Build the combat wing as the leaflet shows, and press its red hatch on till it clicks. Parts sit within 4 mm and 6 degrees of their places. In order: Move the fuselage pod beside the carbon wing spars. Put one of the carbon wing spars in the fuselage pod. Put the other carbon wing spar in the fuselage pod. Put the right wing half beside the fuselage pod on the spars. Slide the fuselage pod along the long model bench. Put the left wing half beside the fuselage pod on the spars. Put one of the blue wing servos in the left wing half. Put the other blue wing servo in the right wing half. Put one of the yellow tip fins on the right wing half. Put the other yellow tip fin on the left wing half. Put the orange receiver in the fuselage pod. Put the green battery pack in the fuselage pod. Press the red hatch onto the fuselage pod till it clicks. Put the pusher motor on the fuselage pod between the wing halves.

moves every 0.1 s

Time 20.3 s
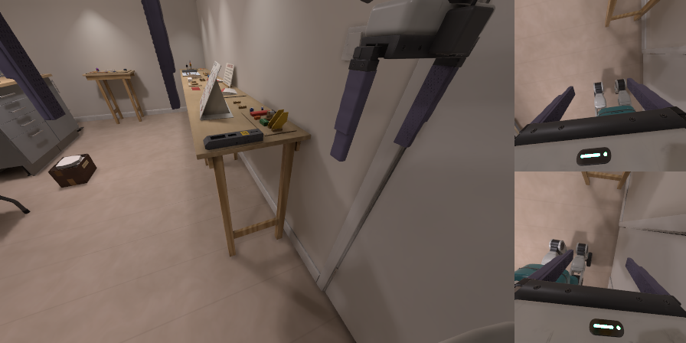C536 R547535313500600500594500533128e606487271 L453518308500600500594500533128e430475241 E481536

hold
R500498500 L500498500
R500494500e500494500 L500494500e500494500
R500489500e500488500 L500489500e500488500
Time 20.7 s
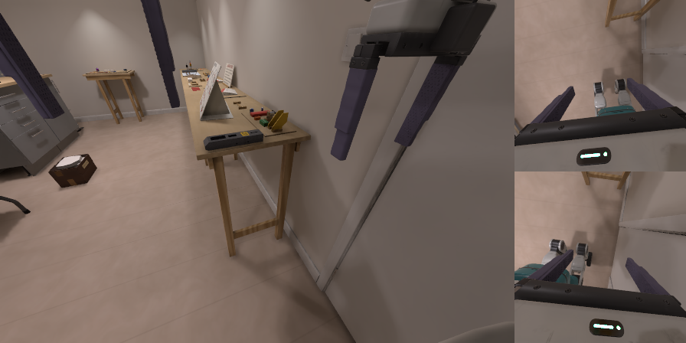C536 R547535313499600500594500533128e606487271 L453518308500600500594500533128e431475241 E481536

R500484500e500483500 L500484500e499482500
R500480500e500480500 L500479500e500480500
R500475500e499478500 L500475500e502479501
R500474500e498478500 L500475500e502480501
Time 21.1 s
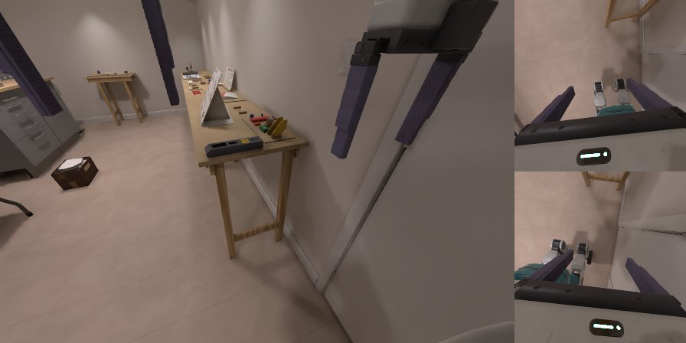C536 R547534313499600500594501533128e606488271 L453517308500600500594500533128e431476241 E481536

R500477500e499479500 L500478500e501480501
R500480500e500480500 L500480500e500480500
R500482500e500480500 L500481500e499480500
R500481500e500480500 L500480500e499480500
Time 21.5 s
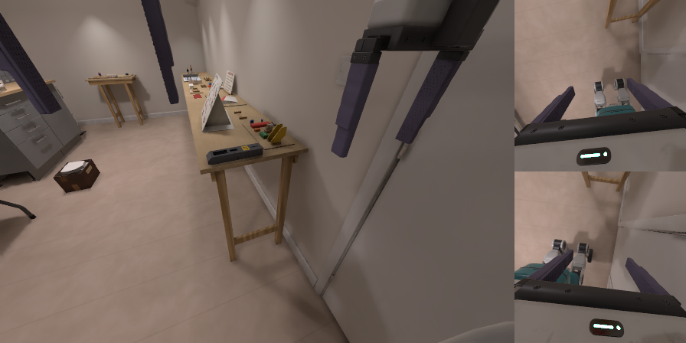C536 R547534313500600500594500533128e605488271 L453517308500600500594500533128e431476241 E481536

R500479500e500480500 L500480500e500480500
R500480500e500480500 L500481500e500480500
R500481500e500480500 L500480500e500480500
R500480500e500480500 L500479500e500480500
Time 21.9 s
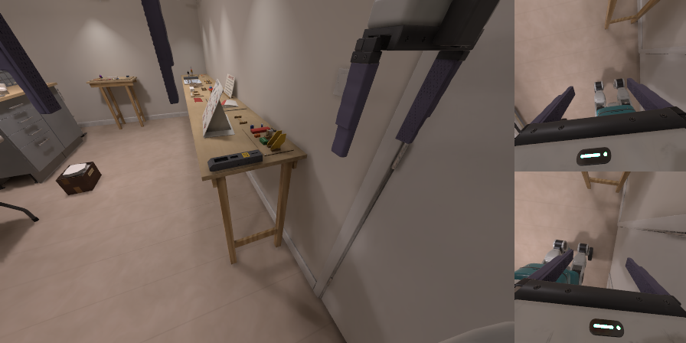C536 R547534313499600500594500533128e605487271 L453516308500600500594500533128e431476241 E481536

R500480500e500480500 L500480500e500480500
R500480500e500480500 L500481500e500480500
R500481500e500480500 L500481500e500480500
R500481500e500480500 L500481500e500480500
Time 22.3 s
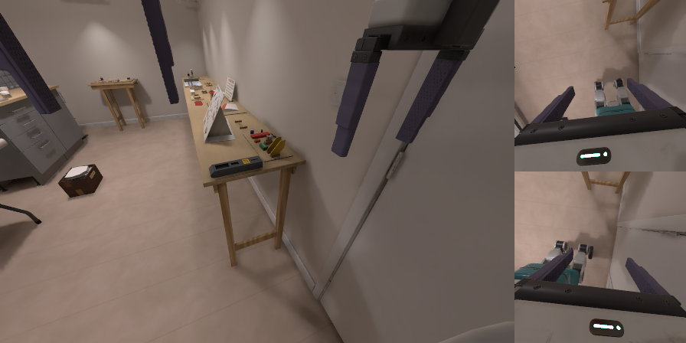C536 R547534313499600500594500533128e605487271 L453517308500600500594500533128e431476241 E481536

R500481500e500480500 L500480500e500480500
R500480500e500480500 L500480500e500480500
R500481500e501481500 L500481500e499480500
R500485500e502482501 L500485500e498479499
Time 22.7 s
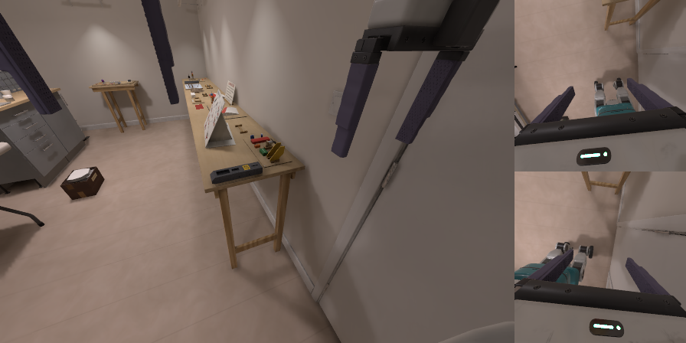C536 R547534313499600500594500533128e606488271 L453517308500600500594500533128e431476241 E481536

R500491500e502486501 L500491500e498483498
R500496500 L500496500
hold
hold
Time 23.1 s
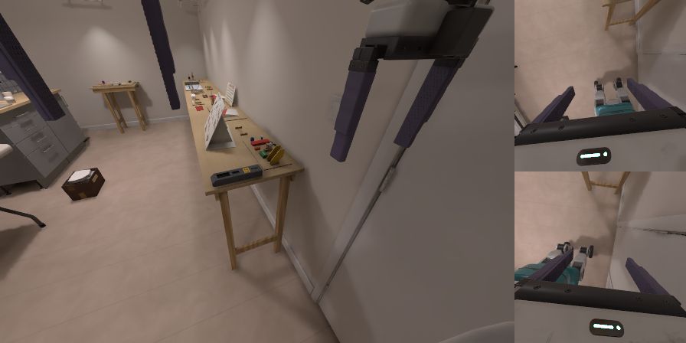C536 R547535313500600500594500533128e606487271 L453518308500600500594500534128e430475241 E481536

hold
hold
B503500503
B512500512
B525501526
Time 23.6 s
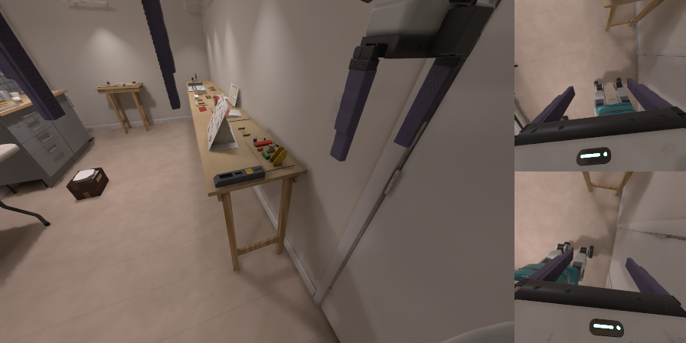C535 R547535314499600501594501533128e606487269 L453518308500600500594500533128e431475241 E481535

R498501503 B538501541
L496502503 B549502552
B556503560
R498500501 B560504564
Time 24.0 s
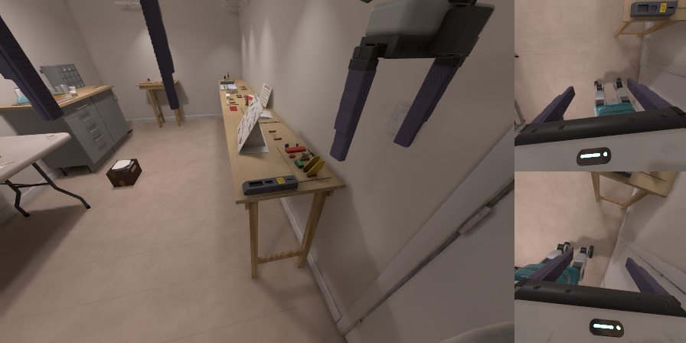C536 R547535314499600500594501533128e608487265 L453518308500600500594500533128e432475239 E481536

B561504565
B558503562
B551503555
R501499498 B541502545
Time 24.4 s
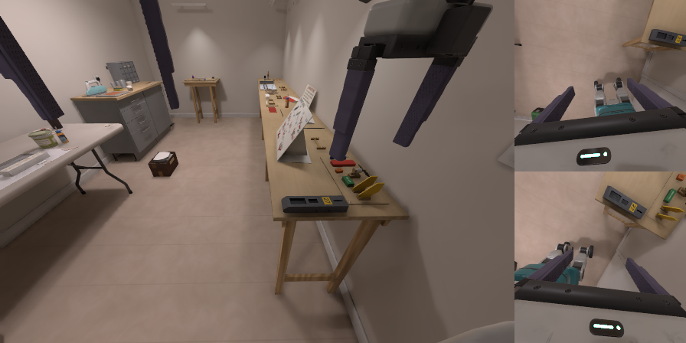C536 R546535314500600500594500533128e608487267 L453519308500600500594500533128e432475239 E481536

L501498497 B530501532
B516500518
L503499498
R503499497 L503499498
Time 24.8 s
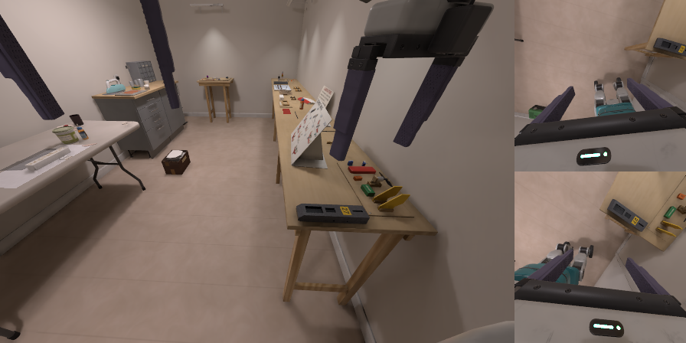C536 R547535313500600500594500533128e606487271 L453518308500600500594500533128e430475241 E481536

hold
hold
hold
hold
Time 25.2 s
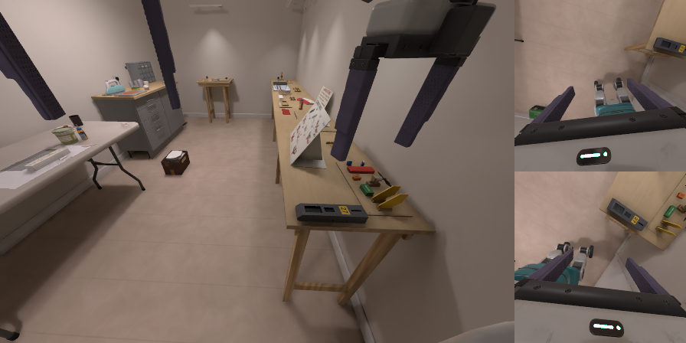C536 R547535313500600500594500533128e606487271 L453518308500600500594500533128e431475241 E481536

hold
hold
hold
hold
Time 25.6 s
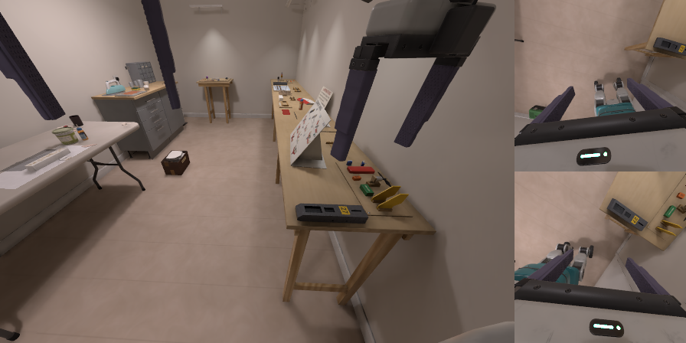C536 R547535313499600500594500533128e606487271 L453518308500600500594500533128e430475241 E481536

R502500501500501500500
R504499502500503501500
R507499503501505502500
R511499504501507502500e507503493
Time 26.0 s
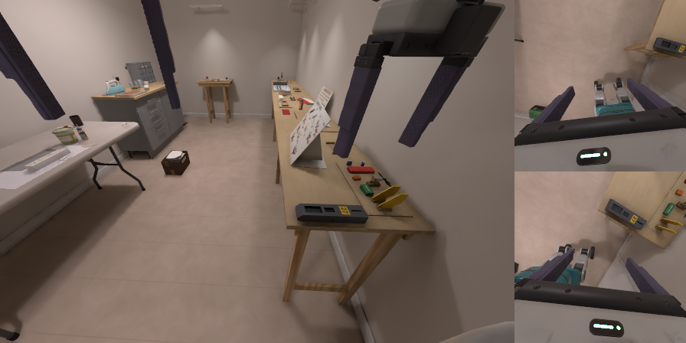C536 R549535314498600501596502528128e608488270 L453518308500600500594500533128e430475241 E481536

R514498505501509502500e508503491
R516498507501511503500e510505490
R519499508501513504500e512508489
R521500508501515505500e514510488
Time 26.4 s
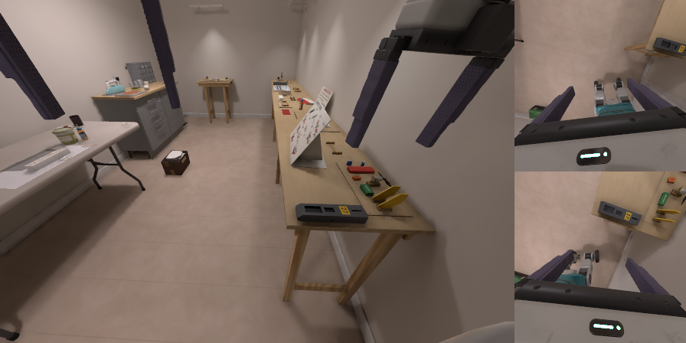C536 R557534318492600503599507510128e612490266 L453518308500600500594500533128e430475241 E481536

R524501508501516506500e516512488
R526503508501517506500e517514488
R527505508500519507500e516517488
R528507508499519508500e516519488
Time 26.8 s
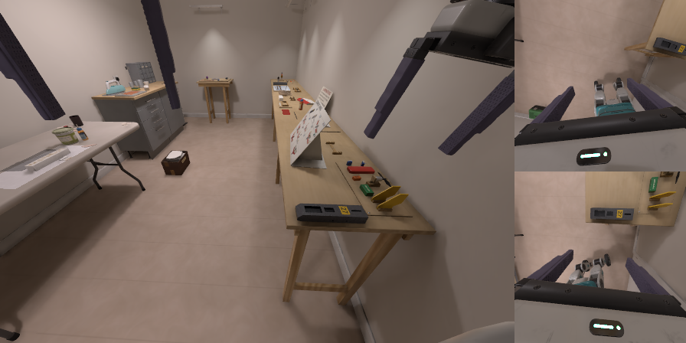C536 R568536321482598507597519483128e620497261 L453518308500600500594500533128e430475241 E481536

R528510508498519508500e516521489
R527514507497520509500e516522491
R525517508496520510500e515525493
R522520508495519510500e514527496
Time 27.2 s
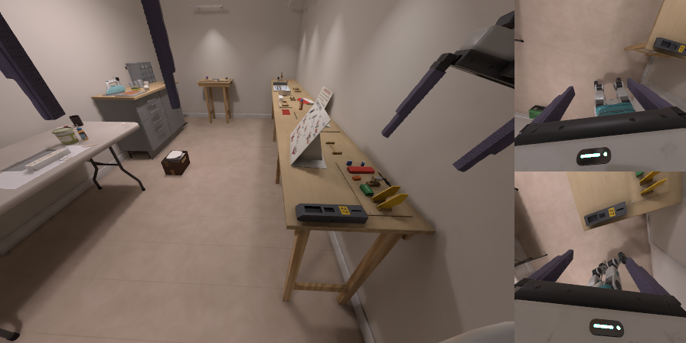C536 R580543325470595509583531454128e627508257 L453518308500600500594500533128e430475241 E481536

R518523508493518509500e512528499
R514526509492518509500e510528503
R510529509492517509500e509530504
R504530510491515509500e507531507
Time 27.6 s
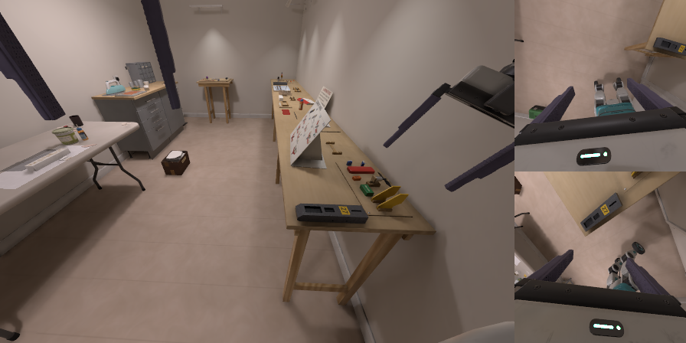C536 R585554329458590507563535431128e632521257 L453518308500600500594500533128e430475241 E481536

R499531511490513508500e504529512
R494531512489512507500e501527517
R488530512489511505500e500526517
R484529512489510503500e497522521
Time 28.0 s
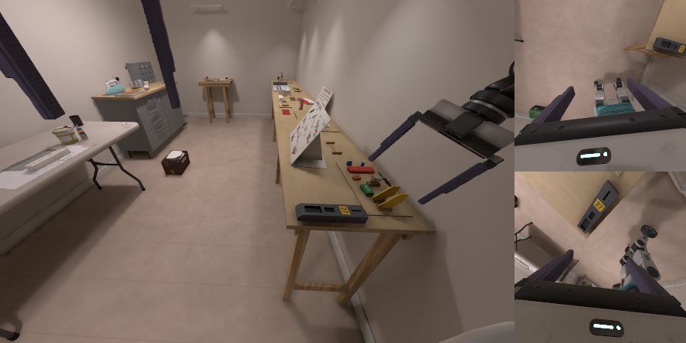C536 R581568334449586501546527415128e633533264 L453518308500600500594500533128e430475241 E481536

R481527513490508502500e495518523
R479525512490507501500
R478522512490506499500e491513525
R478519512491506496500e489506526 Le499498499
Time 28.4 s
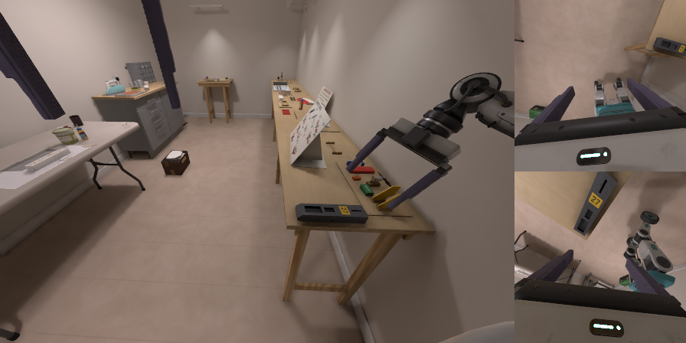C536 R572579339449585492537513408128e629541274 L453518308500600500594500533128e430475241 E481536

R479516512493506494500e488502524
R478514514493507492500e486497527 Le500501499
R481512513494506492500e485493524
R486509512496505491500e487490520 Le499499500
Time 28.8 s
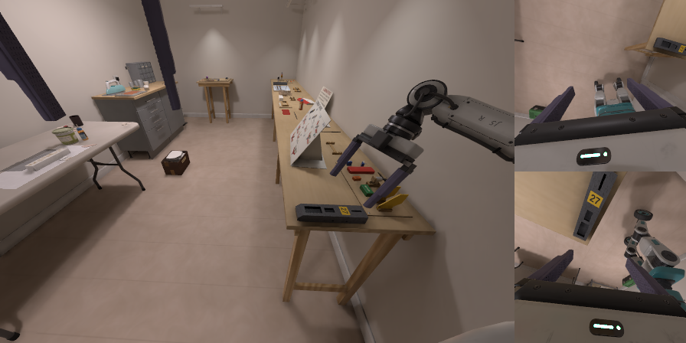C536 R564584345458590488529500404128e624540285 L453519308500600500594500533128e430475241 E481536

R489506511497505490500e486487518
R492503511499506490500e487485516
R497501512500507489500e489485512
R500499512500507489500e488484512
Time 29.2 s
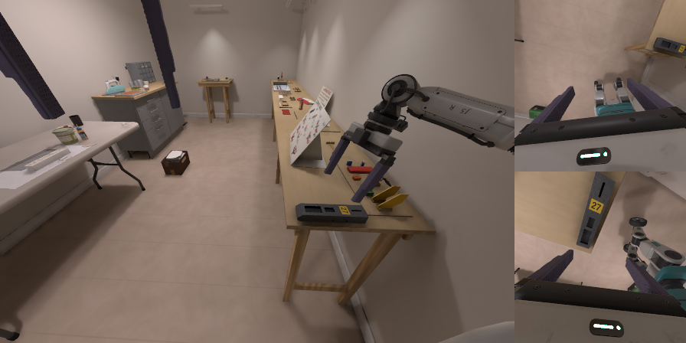C536 R561585349470595489521495402128e618533292 L453518308500600500594500533128e431475241 E481536

R502498511501507489500e489484510
R504497511502507490500e491483506
R506495510502506490500e491482505
R508493510502506491500e491482504
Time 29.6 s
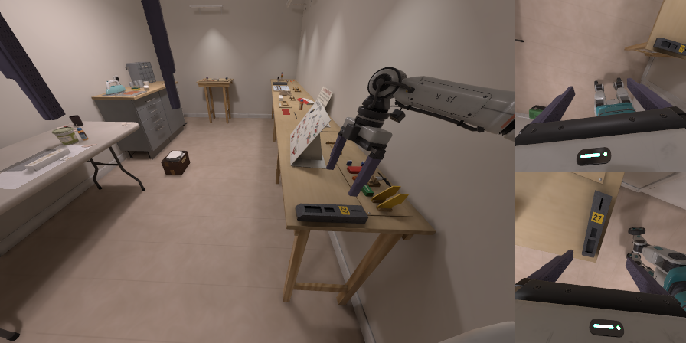C536 R563583355486599493508494401128e613526296 L453518308500600500594500533128e430475241 E481536

R508493510503506492500e493485502
R508493508503506493500e494488502
R508493507503505494500e495489501
R508494506502504495500e496490500
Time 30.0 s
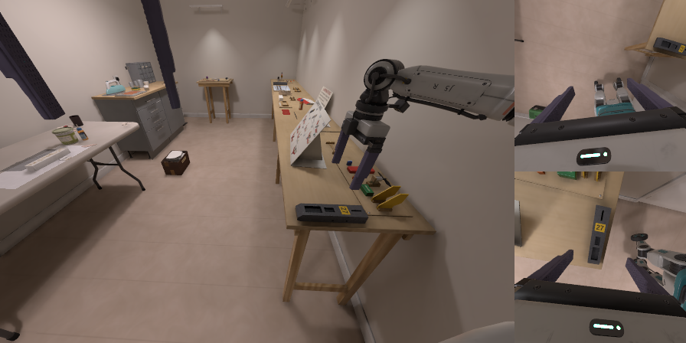C536 R567580358496600498500498400128e610520296 L453518308500600500594500533128e430475241 E481536

R506495504502503496500e497492500
R504497503501503497500
R502498502501502498500
R501499501
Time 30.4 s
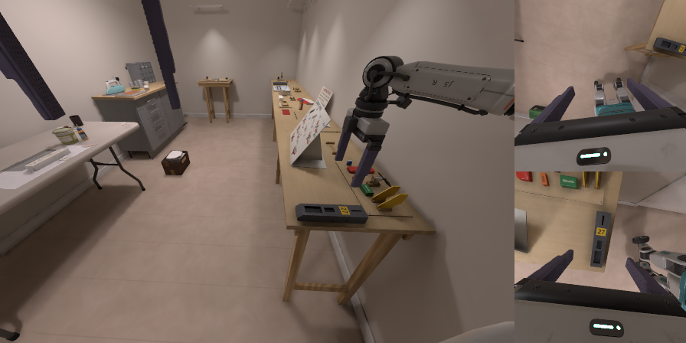C536 R568579359500600500496500400128e609518297 L453518308500600500594500533128e430475241 E481536

hold
hold
R501521500500500500460 L489508497e484502497
R501542501500500500460e505518503 L477518494e469505493
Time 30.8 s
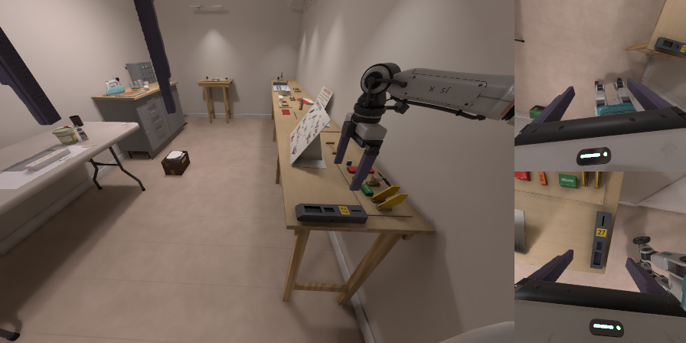C536 R569585360500600500496500400128e610519297 L450521307500600500594500533128e428475240 E481536

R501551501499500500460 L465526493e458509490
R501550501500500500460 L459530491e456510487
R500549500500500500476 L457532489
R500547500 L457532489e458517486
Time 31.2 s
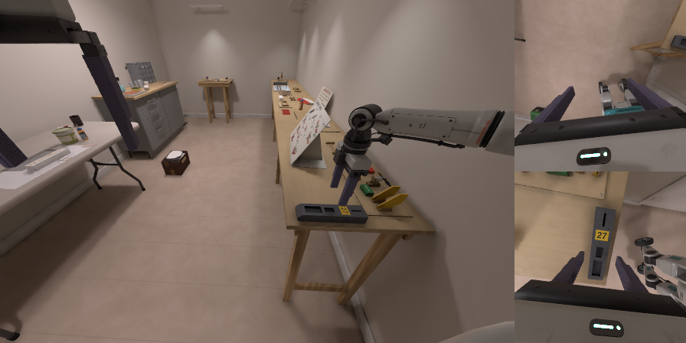C536 R569607360500600499496499400076e610527299 L432534303500600500594500533128e409480234 E481536

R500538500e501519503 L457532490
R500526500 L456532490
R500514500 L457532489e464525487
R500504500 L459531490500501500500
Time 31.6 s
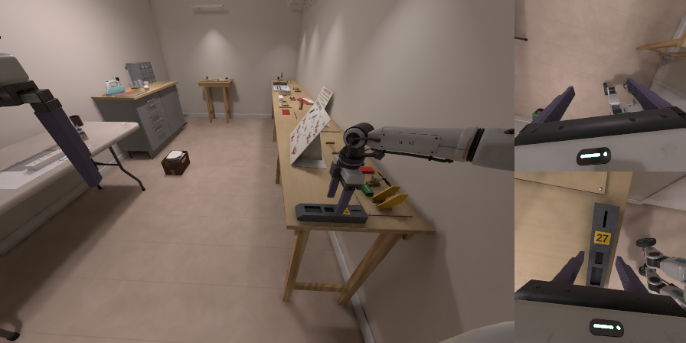C536 R569617360500600499496499400076e610532300 L414548299500600500594500533128e393489228 E481536

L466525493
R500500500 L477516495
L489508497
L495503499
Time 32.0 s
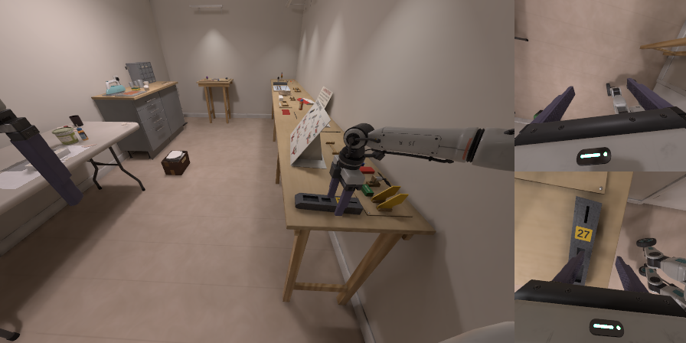C536 R569617360500600500496500400076e610532300 L405555297501600500595499533128e385496224 E481536

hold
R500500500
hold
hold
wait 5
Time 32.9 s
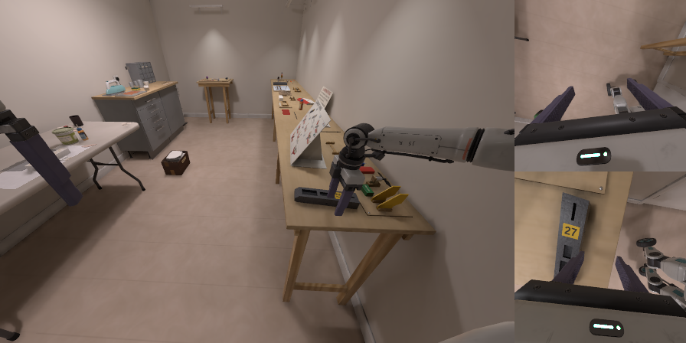C536 R569617360500600500496500400076e610532300 L405555297500600500595500533128e385496224 E481536

R501500512500502500500
R502500525500504500500
R503500536500506500500 L500501500
R504500540501507500500
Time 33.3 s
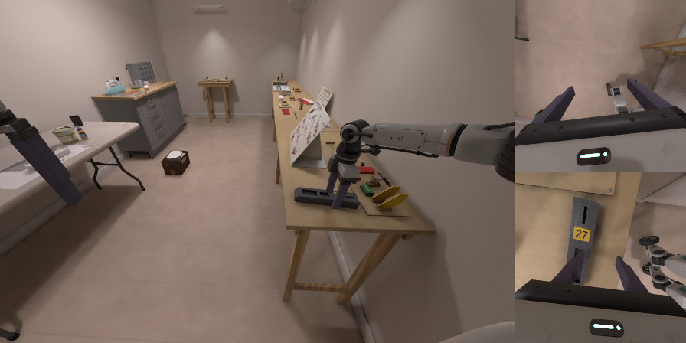C536 R570617369500600499490499400076e604532305 L405555296500600500595500533128e385496224 E481536

R504499534501506500500
R503499525501504500500
R502500514
R500500506
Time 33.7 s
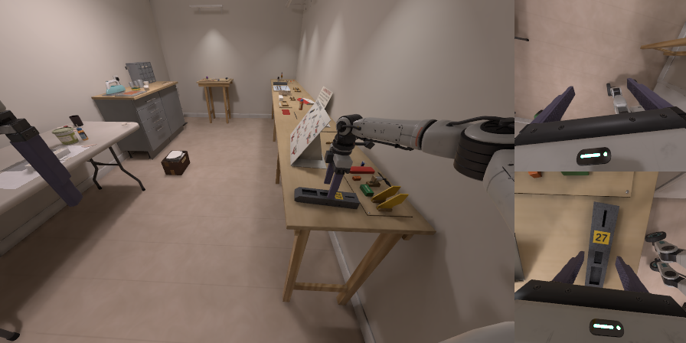C536 R571617380500600500484500401076e595534311 L405555296500600500595500533128e385496224 E481536

hold
hold
R501500500
R501500500500501500500
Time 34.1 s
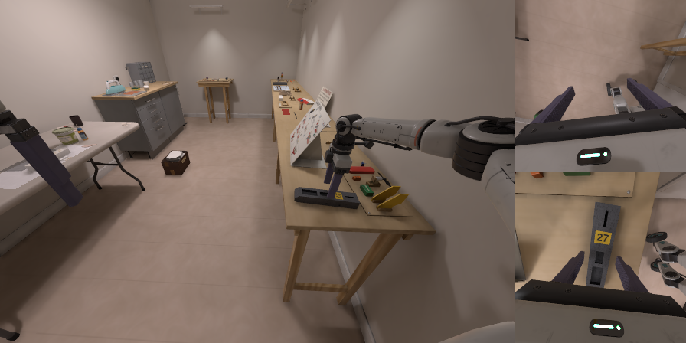C536 R571617381500600500484500401076e595534311 L405555296500600500595500533128e385496224 E481536

hold
hold
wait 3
R500510500
R500519500
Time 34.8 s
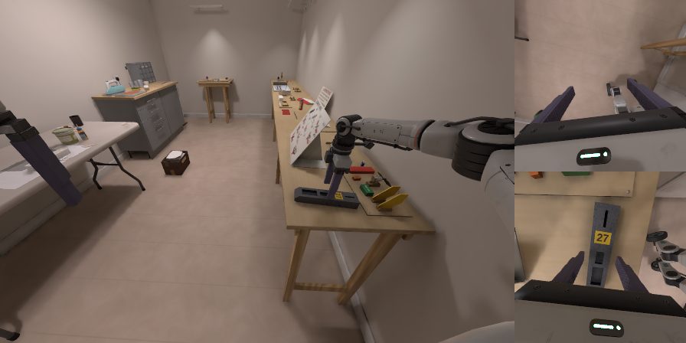C536 R571618381500600500483500401076e595535311 L405555296500600500595500533128e385496224 E481536

R500522500
R499520500
R499520500
R500518500
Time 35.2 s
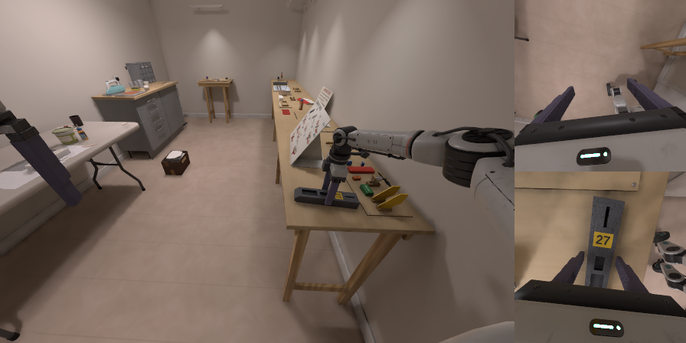C536 R571628381500600500483500401076e593539312 L405555296500600500595500533128e385496224 E481536

R501511500
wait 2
R500500500500500500492
hold
R500500500
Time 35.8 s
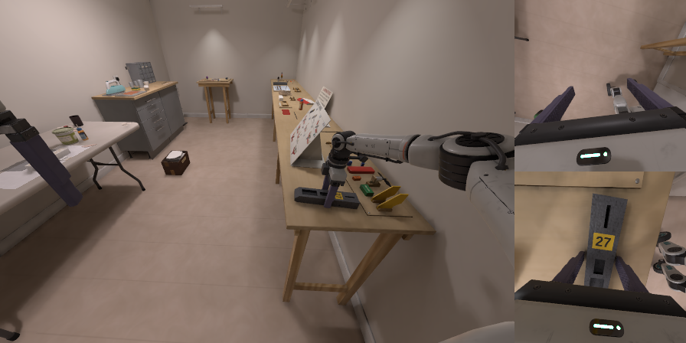C536 R571630381500600500483500401076e593541313 L405555296500600500595500533128e385496224 E481536

hold
hold
hold
R500500500500500500492
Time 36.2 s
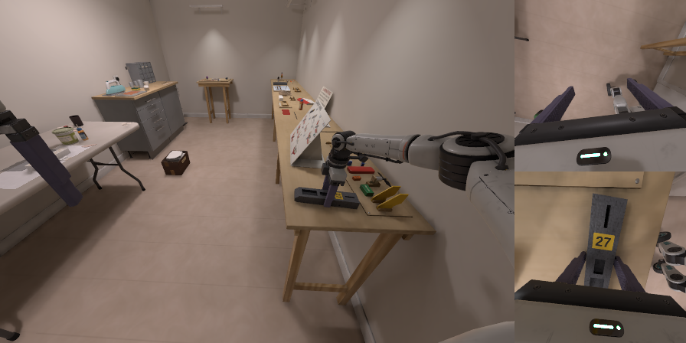C536 R571630381500600500483500401068e593541313 L405555296500600500595500533128e385496224 E481536

hold
R500500500500500500492
hold
hold
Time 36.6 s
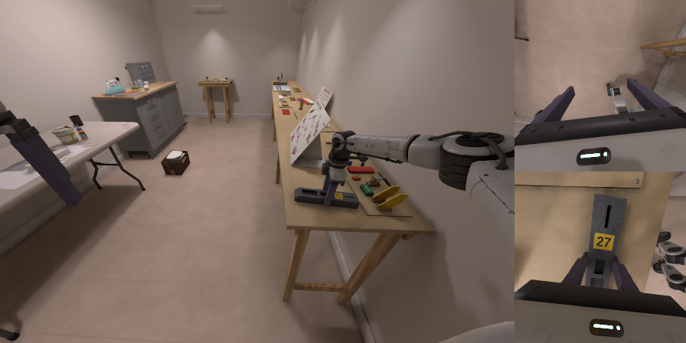C536 R571630381500600500483500401054e593541313 L405555296500600500595500533128e385496224 E481536

R500500500500500500497
hold
hold
R500487500
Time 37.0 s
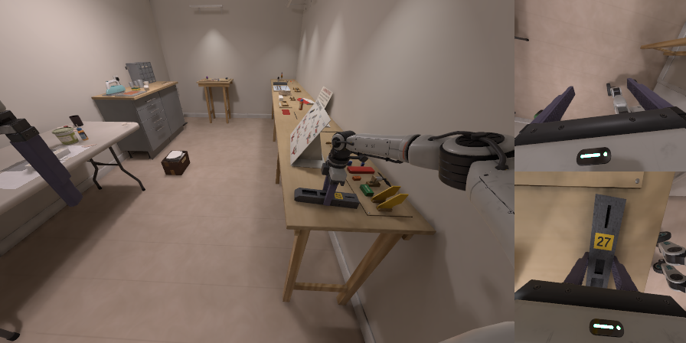C536 R571630381500600500483500401051e593541313 L405555296500600500595500533128e385496224 E481536

R500477500
R500484500
hold
hold
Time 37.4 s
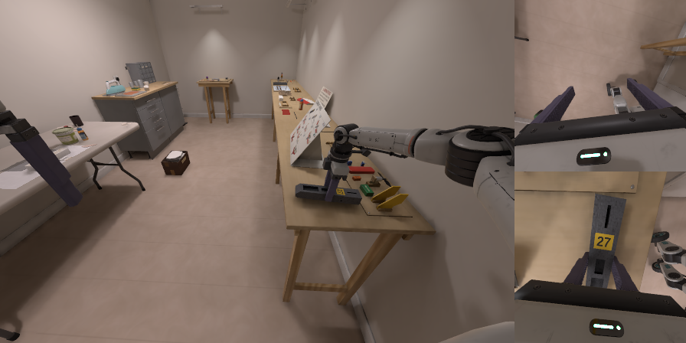C536 R571624381500600500483500401051e594538312 L405555296500600500595500533128e385496224 E481536

R500500500
hold
hold
R498487499500499500500
R493475497500496500500
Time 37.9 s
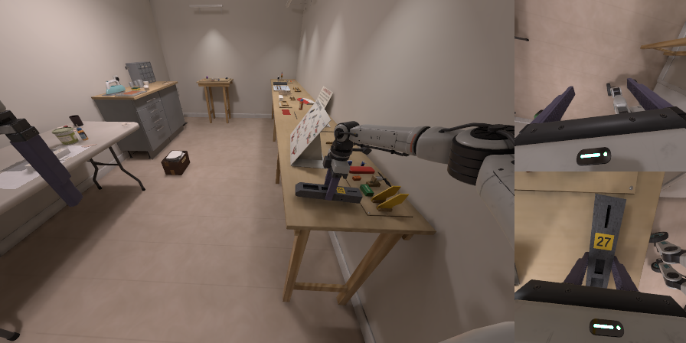C536 R570621380500600500484500401051e595537311 L405555296500600500595500533128e385496224 E481536

R478475489500488500500
R463482480500481500500
R455485476500477500500
R454485476500476500500
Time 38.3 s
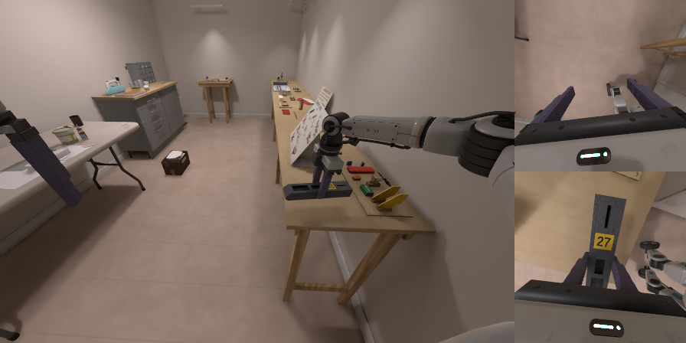C536 R554612372500600501514501401052e596532310 L405555296500600500595500533128e385496224 E481536

R454484476499476500500
R455484476499476500500e487488505
R455485476499476500500e485488505
R455485476499476500500e483490506
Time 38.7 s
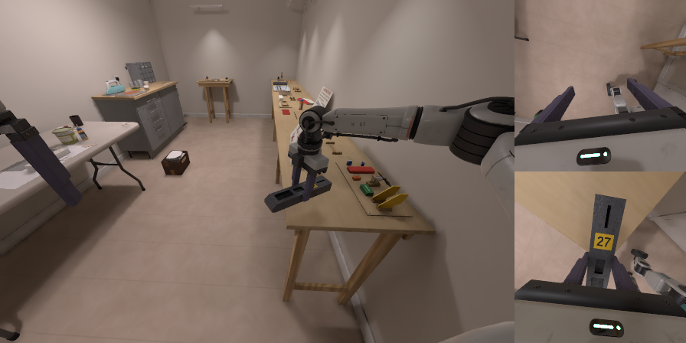C536 R534606361500600500549500413051e591527312 L405555296500600500595500533128e385495224 E481536

R454485476499476501500e480491507
R454485476500477501500
R454485476500477500500
R455485476500476500500
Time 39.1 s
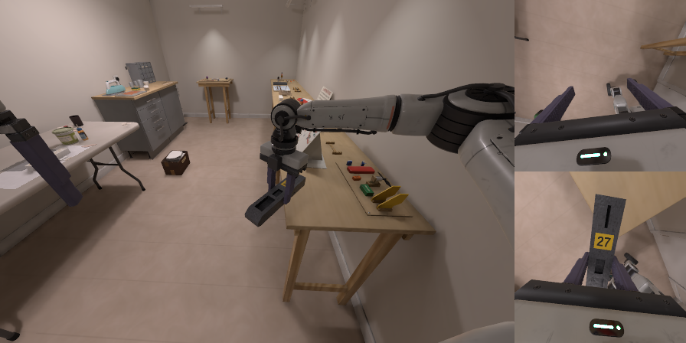C536 R514599351500600500577500436051e581523315 L405555296500600500595500533128e385496224 E481536

R455485477499476501500
R455485477499476501500
R455485476500476500500e466489503
R455485476500477500500
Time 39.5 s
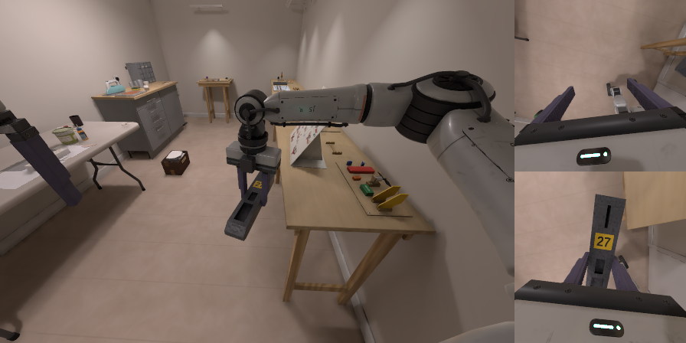C536 R494592340500600500595500468051e568520317 L405555296500600500595500533128e385496224 E481536

R454484477500477500500
R454485477500476500500
R455485476500476501500
R457485477500477501500
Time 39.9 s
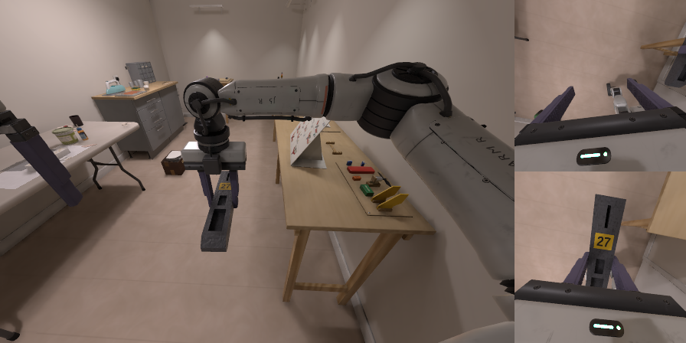C536 R474585329500600500600500504051e550517317 L405555296500600500595500533128e385496224 E481536

R465488482500482500500
R475492488500488500500
R487496494500494501500
R495498498500498501500
